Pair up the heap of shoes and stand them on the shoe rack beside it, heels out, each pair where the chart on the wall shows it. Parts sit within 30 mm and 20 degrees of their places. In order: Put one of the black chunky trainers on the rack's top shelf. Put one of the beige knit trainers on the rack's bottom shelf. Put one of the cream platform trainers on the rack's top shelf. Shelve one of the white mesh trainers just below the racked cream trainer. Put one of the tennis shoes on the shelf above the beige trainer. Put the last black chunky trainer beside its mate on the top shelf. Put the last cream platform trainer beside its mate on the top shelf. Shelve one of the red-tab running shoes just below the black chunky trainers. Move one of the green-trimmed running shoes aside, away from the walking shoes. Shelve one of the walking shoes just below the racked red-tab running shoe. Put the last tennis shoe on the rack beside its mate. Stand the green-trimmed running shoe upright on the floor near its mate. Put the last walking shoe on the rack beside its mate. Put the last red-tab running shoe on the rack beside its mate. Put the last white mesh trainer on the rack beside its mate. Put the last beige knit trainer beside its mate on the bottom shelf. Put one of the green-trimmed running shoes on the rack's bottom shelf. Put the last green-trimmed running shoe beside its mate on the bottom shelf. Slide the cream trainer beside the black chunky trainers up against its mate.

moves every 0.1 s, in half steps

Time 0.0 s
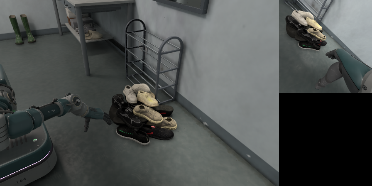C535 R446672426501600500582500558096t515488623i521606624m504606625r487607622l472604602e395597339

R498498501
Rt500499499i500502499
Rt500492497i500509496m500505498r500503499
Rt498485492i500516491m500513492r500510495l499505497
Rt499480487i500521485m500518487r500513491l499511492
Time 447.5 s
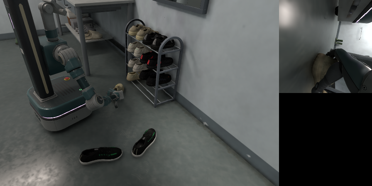C535 R445755611518556581403499522096t523475618i520604624m502587626r486582623l470578611e426695503

hold
R500500500
hold
Rt500505502i501495501m502493500r502494498l501502499
Rt501515506i501488503m502486500r502491498
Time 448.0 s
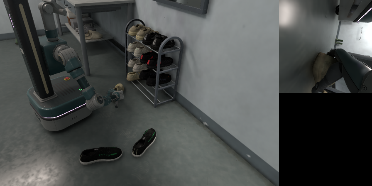C535 R445756612518556581403499522096t523476618i521603625m503585626r486581623l471578611e426695504

Rt503522506i501481503r502501499l501500499
Rt503528506i500482502m500503500l501498499
Rt503526502i500488500m500494499r500497500l501497499
Rt501533499i500492499m500488498l501497499
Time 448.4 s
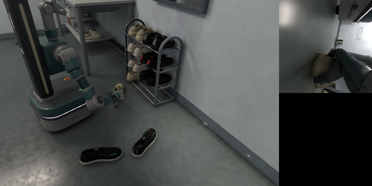C535 R445756612518556581403500522068t526499625i521584627m504580626r488578622l472576609e426695504

Rt500538496i500491499m500485497r500493500
Rt499545494i500486499r500489499
Rt497546492i499482498m501485497r500487498
Rt495546492
hold
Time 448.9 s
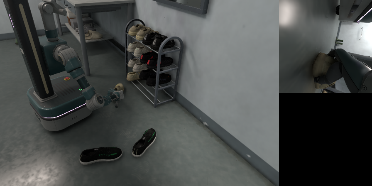C535 R445756612518556581402500522066t525501625i520584627m503580627r486578622l473575609e426695504

hold
hold
R500480500
R500460500
R503448500
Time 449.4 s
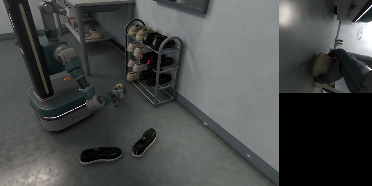C535 R445752612518557580402500522065t527502624i520584627m503580627r486577623l473575609e427694502

R503444500
R503438500
R502438499
R500458500
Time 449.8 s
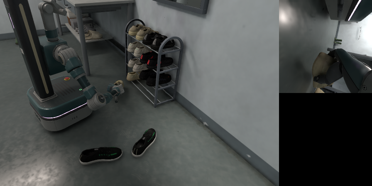C535 R445740612518557580403500522065t528502624i520585627m503580627r486577623l473575609e431690498

hold
hold
R500498500
hold
R500498500502500499500
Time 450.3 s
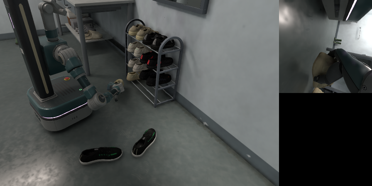C535 R445738612518557580402499522065t528502624i520585627m503580627r486577623l473575609e431689498

R501498502
Re506496501
hold
hold
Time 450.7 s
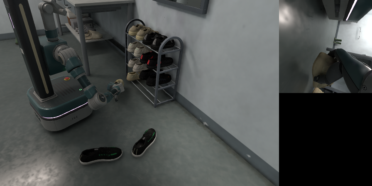C535 R445739612518557580402499522065t528502624i520585627m503580627r486577623l473575609e432688498

hold
R498462501490504500500
R498428504477506503500
R494400512468512502500
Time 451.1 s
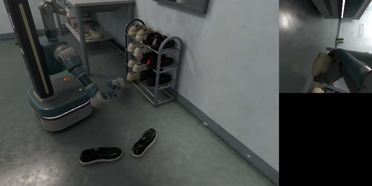C535 R445729612519566573403501525065t528502624i520585627m503580627r486577623l473575609e437684497

R488392517463518502500
R483388529465528498500
R481396536469538497500
R480414545479548496500
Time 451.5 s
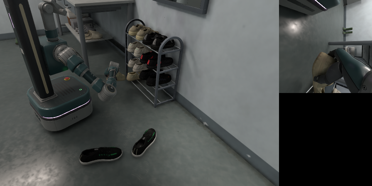C535 R442711617531579552409509541065t528502624i520585627m503580627r486577623l473575609e448676505

R486434550489554496500
R495466551503556497500
R505496547514556499500
R514530540521550504500
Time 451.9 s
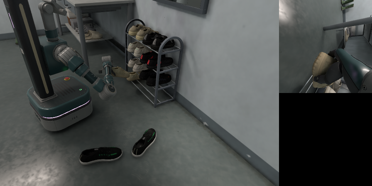C535 R442703628551579534436509576065t528502624i520585627m503580627r486577623l473575609e446684518

R521546532525540505500
R517538517517524502500
R507516505
hold
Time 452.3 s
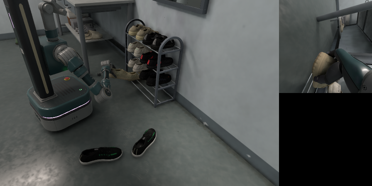C535 R445709631554577533448500585065t528502624i520585627m503580627r486577623l473575609e439691517

R499502498502500499500
hold
R500498500
R505482503491500505500
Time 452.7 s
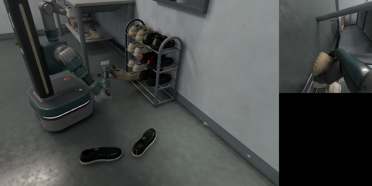C535 R445709631554577533448500585065t528502624i520585627m503580627r486577623l473575609e438691517

R511466507482498512500
R517462512477498516500
R522472511477498516500
R515484509486498511500
